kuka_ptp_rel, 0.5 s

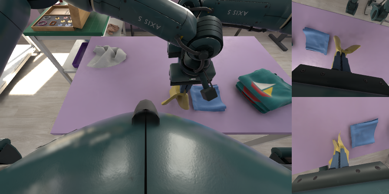R joints 97 32 -98 96 -80 94 64, 441 -140 969, -15 -10 -98, 0 -99 10, 3. L joints 111 -7 -107 97 -81 65 -78, 348 -134 970, 15 -10 -98, 0 99 -11, 3. Torso joints 395. Base. Head 0 57. Camera 99 0 1309, 54 0 -84, 0 -100 0

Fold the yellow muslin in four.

R: PTP_REL {A1 1.62, A2 4.41, A3 -2.07, A4 5.99, A5 -2.00, A6 3.47, A7 1.80}
L: PTP_REL {A1 -0.86, A2 -3.67, A3 1.64, A4 -1.17, A5 -2.86, A6 -3.79, A7 4.99}
L: GRIP(2.1)
